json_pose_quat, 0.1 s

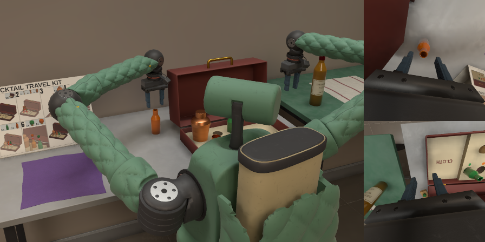R 453 -636 240, 0 0 -100, 0 100 0, 40. L 790 -137 152, 0 0 -100, 4 100 0, 56. Base. Camera -773 709 956, 75 -48 -45, -53 -84 0
{"right": {"position": [0.453, -0.636, 0.240], "rotation": [0.001, 0.000, 1.000, 0.001], "gripper": 0.040}, "left": {"position": [0.790, -0.137, 0.152], "rotation": [0.001, -0.019, -1.000, -0.002], "gripper": 0.056}, "base": [0.000, 0.000, 0.000]}

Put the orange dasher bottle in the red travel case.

{"left": {"position": [0.791, -0.137, 0.147]}}
